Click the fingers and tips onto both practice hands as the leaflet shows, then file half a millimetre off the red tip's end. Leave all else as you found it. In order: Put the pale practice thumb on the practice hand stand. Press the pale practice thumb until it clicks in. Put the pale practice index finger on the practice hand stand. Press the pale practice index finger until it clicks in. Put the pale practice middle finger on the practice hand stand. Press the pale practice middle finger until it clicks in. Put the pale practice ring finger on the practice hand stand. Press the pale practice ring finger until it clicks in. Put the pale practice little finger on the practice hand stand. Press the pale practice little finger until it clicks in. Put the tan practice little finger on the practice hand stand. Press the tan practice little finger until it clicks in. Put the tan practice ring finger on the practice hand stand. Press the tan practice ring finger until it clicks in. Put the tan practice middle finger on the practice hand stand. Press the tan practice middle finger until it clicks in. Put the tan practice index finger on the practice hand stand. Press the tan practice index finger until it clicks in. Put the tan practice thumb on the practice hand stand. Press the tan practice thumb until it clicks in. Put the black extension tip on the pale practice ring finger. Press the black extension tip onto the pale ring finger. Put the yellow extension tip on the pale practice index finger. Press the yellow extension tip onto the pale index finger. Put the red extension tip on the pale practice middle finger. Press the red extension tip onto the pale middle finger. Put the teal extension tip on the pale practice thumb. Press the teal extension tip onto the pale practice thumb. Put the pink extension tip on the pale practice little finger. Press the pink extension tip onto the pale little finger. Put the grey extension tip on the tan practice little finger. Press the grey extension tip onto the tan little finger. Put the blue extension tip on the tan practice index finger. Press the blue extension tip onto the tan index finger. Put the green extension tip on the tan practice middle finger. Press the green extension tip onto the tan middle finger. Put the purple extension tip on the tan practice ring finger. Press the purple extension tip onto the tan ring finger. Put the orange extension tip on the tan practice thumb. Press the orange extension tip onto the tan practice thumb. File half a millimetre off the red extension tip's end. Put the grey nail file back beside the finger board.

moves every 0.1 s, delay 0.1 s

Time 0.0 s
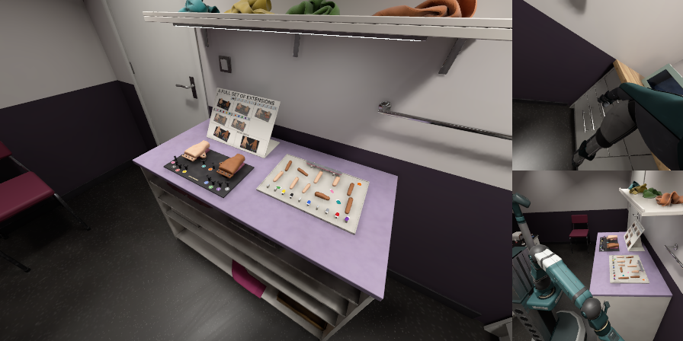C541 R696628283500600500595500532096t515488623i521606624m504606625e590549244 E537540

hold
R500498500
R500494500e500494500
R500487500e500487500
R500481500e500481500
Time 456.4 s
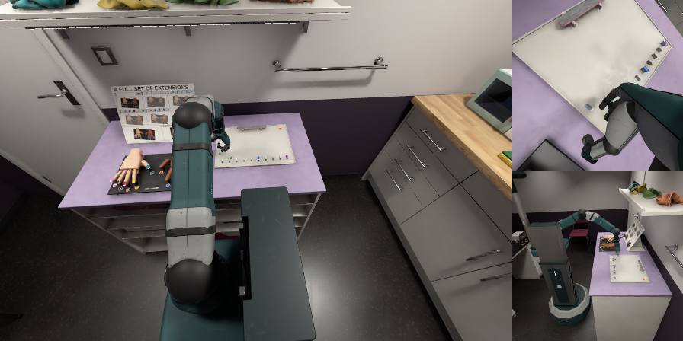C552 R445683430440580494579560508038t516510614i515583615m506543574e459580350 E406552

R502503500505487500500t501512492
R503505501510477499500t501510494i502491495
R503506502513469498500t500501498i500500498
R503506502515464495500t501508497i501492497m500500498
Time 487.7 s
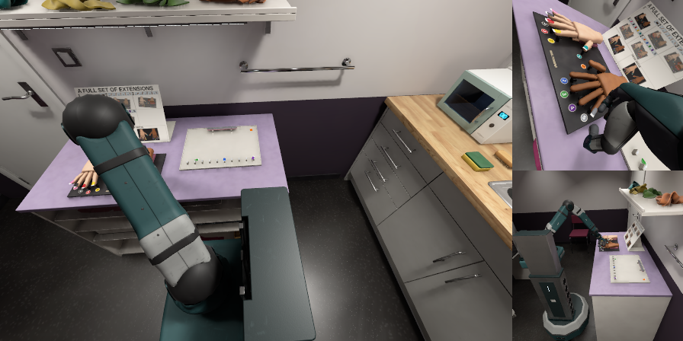C552 R378681383508599489441513579017t517525606i517571610m506543574e428559323 E406552

Ri500499499
hold
hold
R509500504500502500500t500498500i500501500
R521500509501504500500
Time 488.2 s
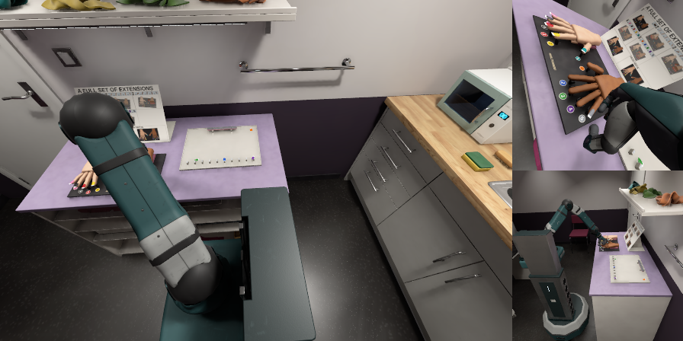C552 R378679383508599489441514579016t517525606i517569608m506543574e429557321 E406552

R537500516502507501500
R550499522502510501500
R558499526502512501500
R562500527503513500500
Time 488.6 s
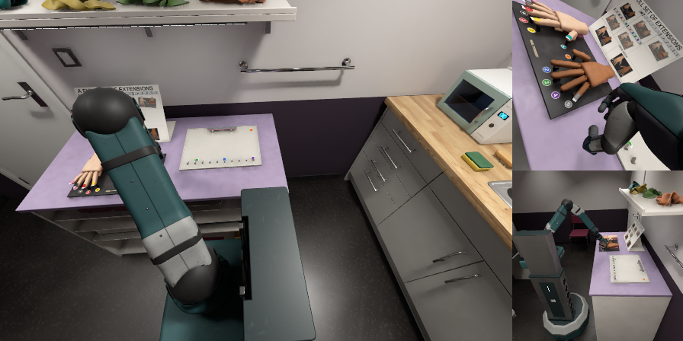C552 R392679389506599490449511585018t517524606i517570608m506543574e435556323 E406552

R565500528504513500500
R566500529504513500500
R566500528504513500500
R565500528504512499500
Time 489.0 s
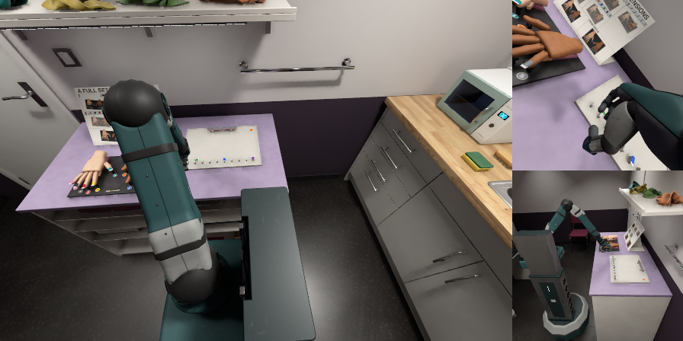C552 R418679401504600494466507594019t517523606i517570608m506543574e446555327 E406552

R563501527504511499500
R560503526504511499500
R551509521503509499500
R540514517502507499500
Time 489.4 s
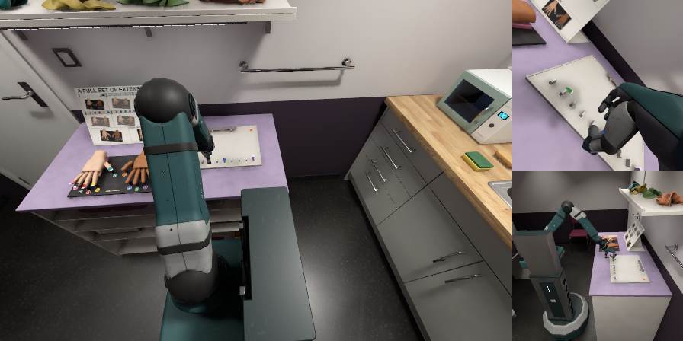C552 R443680412503600499483502599019t517523606i517570608m506543574e457557332 E406552

R529518511501505499500
R521518508501504499500
R514514506
R509510504
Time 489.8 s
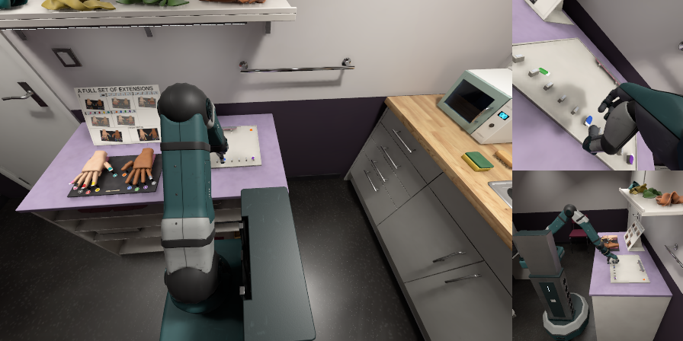C552 R457687418504600500492500600019t517523606i517570608m506543574e462563339 E406552

R505505501500501500500
hold
hold
hold
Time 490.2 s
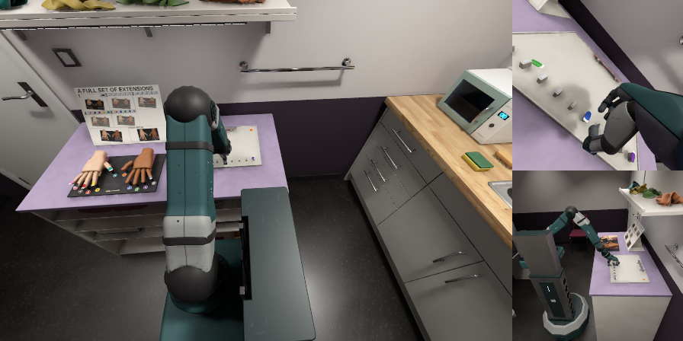C552 R459689419504600500493500600019t517523606i517570608m506543574e463564340 E406552

hold
hold
R500500500
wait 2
R498503502
R496507503500501501500
R495511504500502502500
R495513503
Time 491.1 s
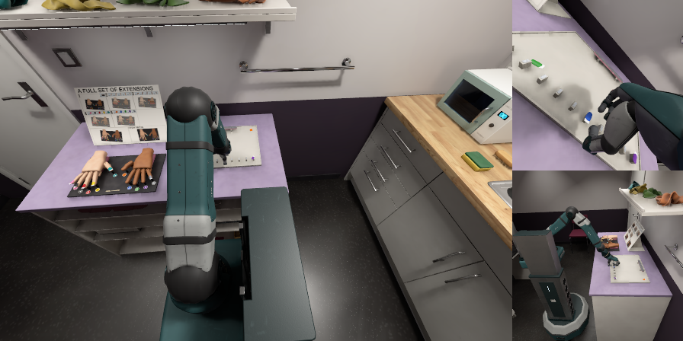C552 R458691420503600500494500600019t517523606i517570608m506543574e462566342 E406552

R497510502500501501500
R499506501
hold
hold
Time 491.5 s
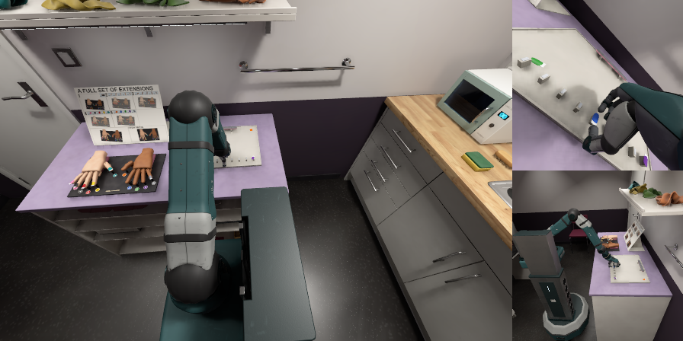C552 R457695420502600500495500600019t517523606i517570608m506543574e462569343 E406552

hold
Rt501505500i501495500
hold
Ri501495500
Ri500495500
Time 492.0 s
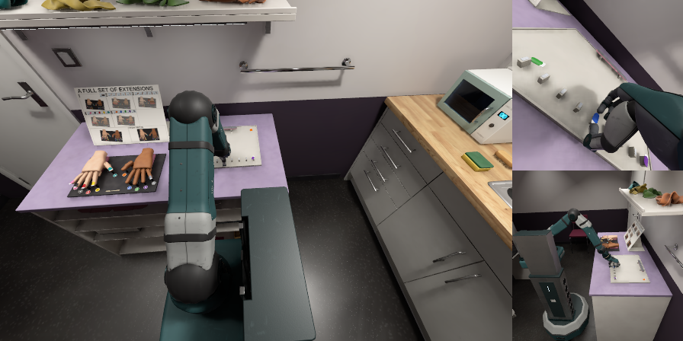C552 R457695420502600500495500600012t517527606i518566608m506543574e462569343 E406552

Rt500501500i500495500
Rt500499500i500499500
Rt500499499i501499499m500500499
Rt500500499i500499499m500500497
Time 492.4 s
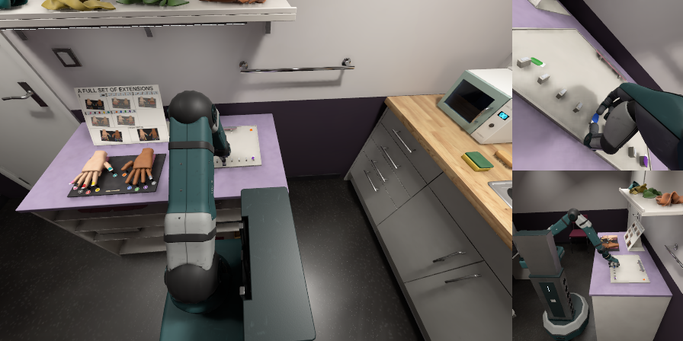C552 R457695421502600500495500600011t517527607i518563608m506543574e462569343 E406552

Rt500502499i500497499
Rm500500497
Rt500502500
Rt500501500m500500498
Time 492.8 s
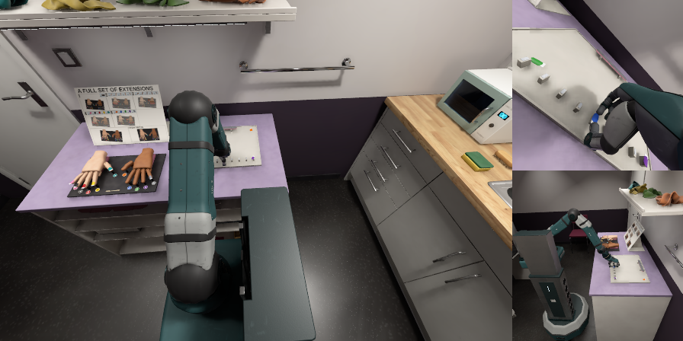C552 R457695421502600500495500600010t517528606i518562608m507543570e462569343 E406552

hold
hold
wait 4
R500498500
R500494499
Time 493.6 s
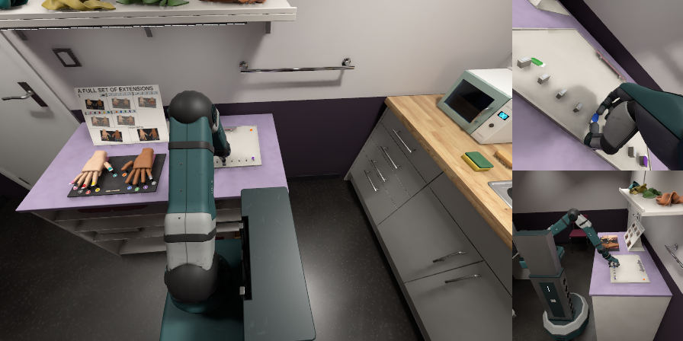C552 R456695421502600500495500600010t517529606i518562608m507543569e462569343 E406552

R500489497
R501484492500501501500
R504481477501504502500
R507479462501506504500
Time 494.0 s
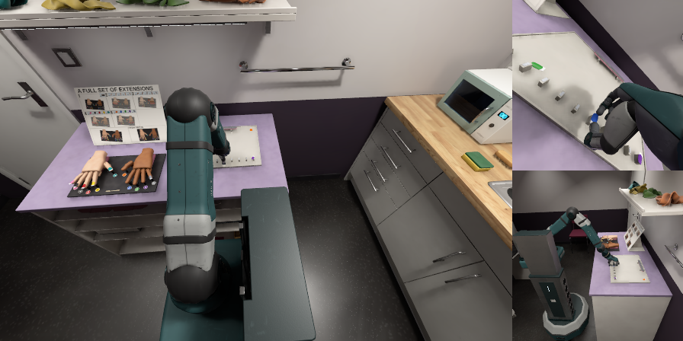C552 R457690419501600500496500600009t517529606i518562608m507543569e462565340 E406552

R509479450501509505500
R510479446501510506500
R509481453501508505500
R506484464501506503500
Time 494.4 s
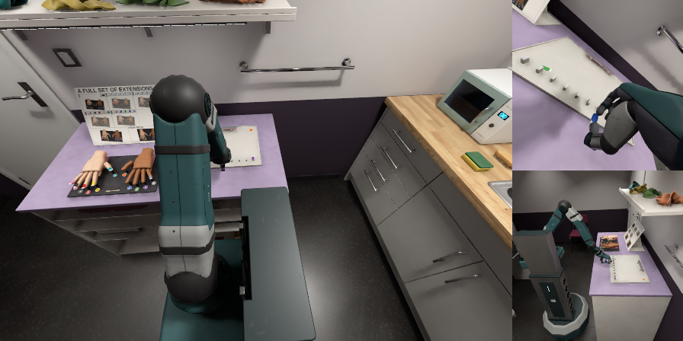C552 R460681399494600503508498600009t517529606i518562608m507543569e464552327 E406552

R504489476
R503493486
R502496494499501500500
hold
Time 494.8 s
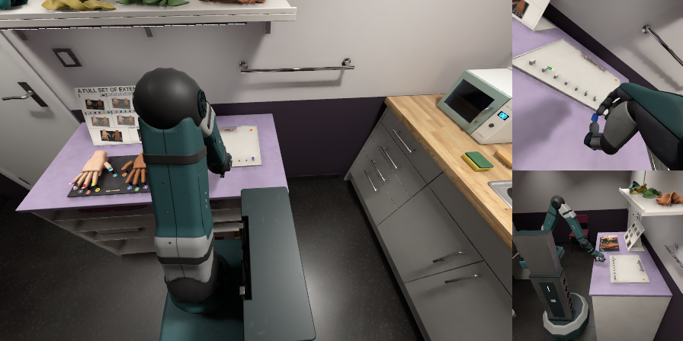C552 R462676388492600505513496599009t517529606i518562608m507543569e465546318 E406552

hold
hold
B502500500
B508500500
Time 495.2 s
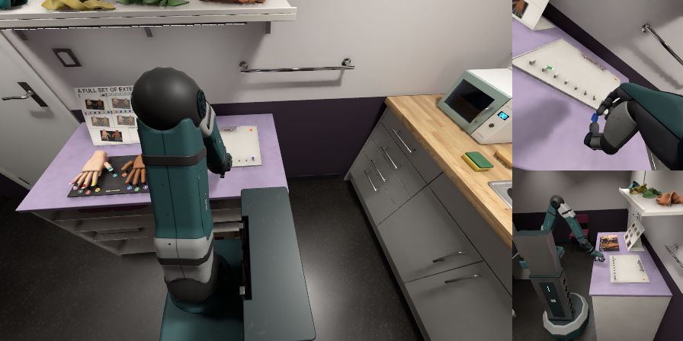C552 R462676388492600504514497599009t517529606i518562608m507543569e465546317 E406552

B517500500
B527500500
B535500500
R499500500 B543500500
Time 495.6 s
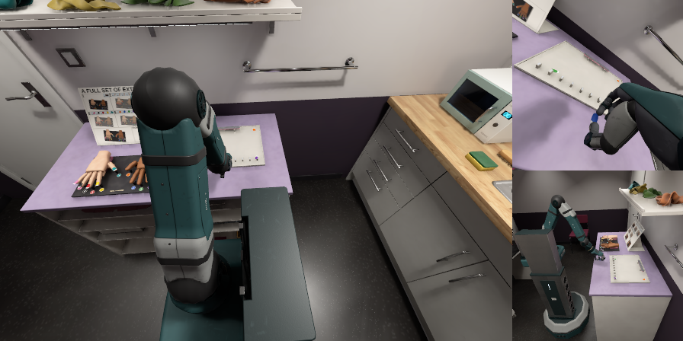C552 R461676388491600504514497599009t517529606i518562608m507543569e463546317 E406552

B550500499
B557500499
B562500500
B565500500
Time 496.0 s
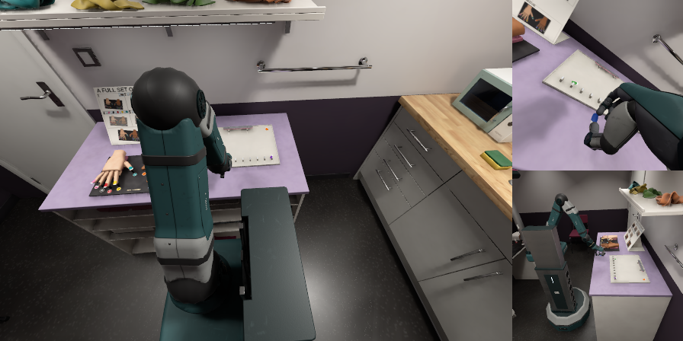C552 R461676388491600504514497599009t517529606i518562608m507543569e465546317 E406552

B568500500
B570500499
B571500499
B569500499
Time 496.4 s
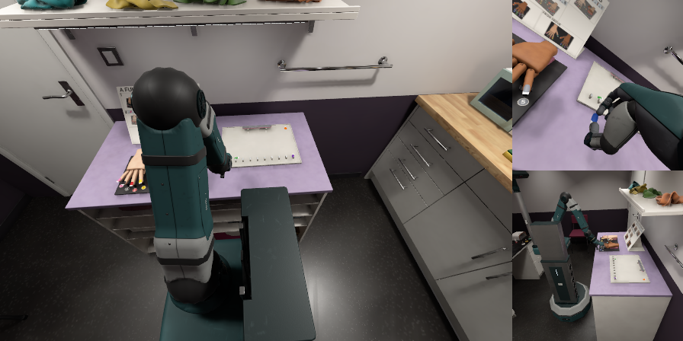C552 R462676388492600504514497599009t517529606i518562608m507543569e465546317 E406552

B567500500
B564500500
B560500500
B554500499
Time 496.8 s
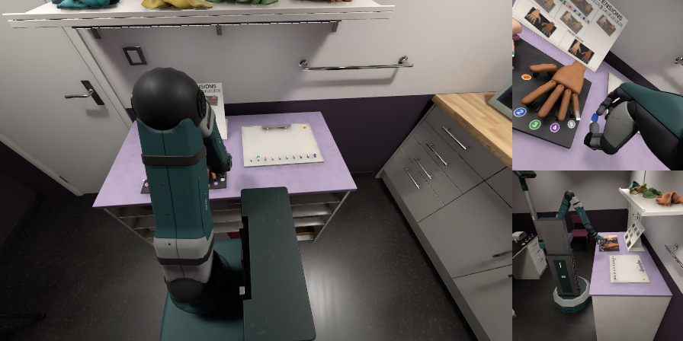C552 R462676388492600504514497599009t517529606i518562608m507543569e465546317 E406552

B547500499
B539500500
B531500500
B523500500
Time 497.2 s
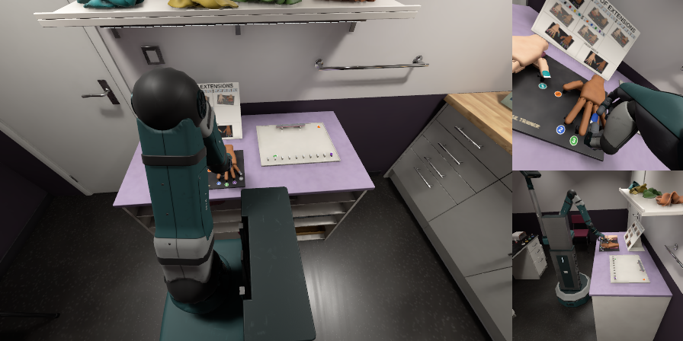C552 R462676388492600504514497599009t517529606i518562608m507543569e465546317 E406552

B513500500
hold
hold
hold
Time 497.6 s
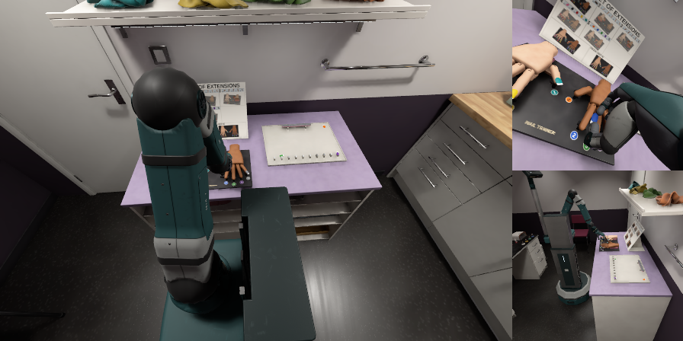C552 R462676388492600504514497599009t517529606i518562608m507543569e465546317 E406552

R499500500500500500500
hold
hold
R501506501
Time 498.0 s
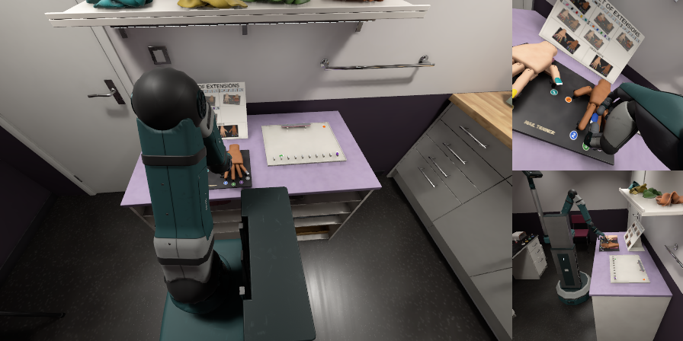C552 R462676388492600504514497599009t517529606i518562608m507543569e465546317 E406552

R502512502500500499500
R504518503
R504520503500499499500
R502517502
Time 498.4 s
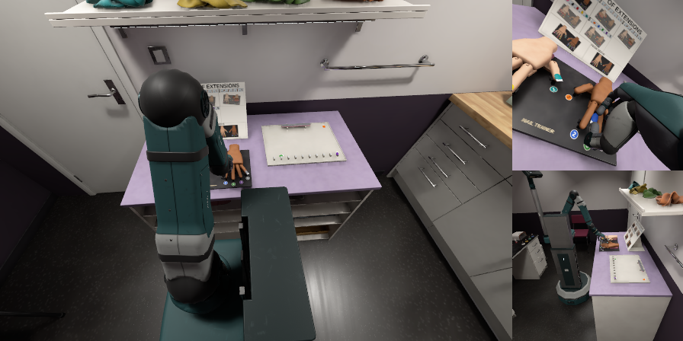C552 R463682389492600504513497599009t517529606i518562608m507543569e466550324 E406552

R501510501
R501504500500500500500
hold
hold
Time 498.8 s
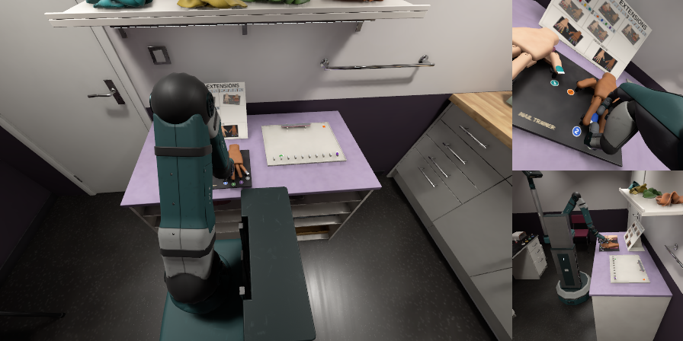C552 R463685389493600504513497599009t517529606i518562608m507543569e466552326 E406552

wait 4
R498502499501502501500
R497503498501503503500
R496503498501504504500m500500501
R496503498502504503500
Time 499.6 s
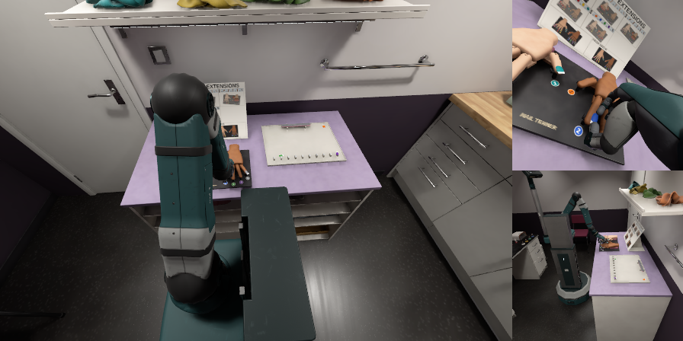C552 R463686389491600504515497599009t517529606i518562608m507543569e466552327 E406552

R497502498501502502500
R499501499
R500500500
Rm500500501
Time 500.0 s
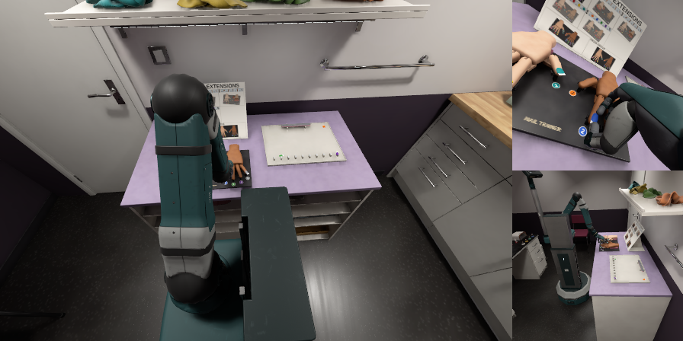C552 R461687388488599506519496598009t517529606i518562608m507543570e465553328 E406552

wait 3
Ri500499500
Ri500499500
Rt500498500i500502500
Rt500495502i500505500
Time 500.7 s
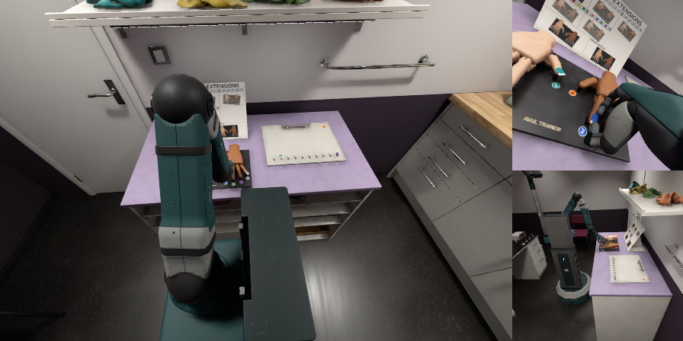C552 R461687388488599506519496598009t517529606i518562608m507543571e465553328 E406552

Rt499495500i499507499
Rt499498500i499505500m500500502
Rt500500499
Rm500500502
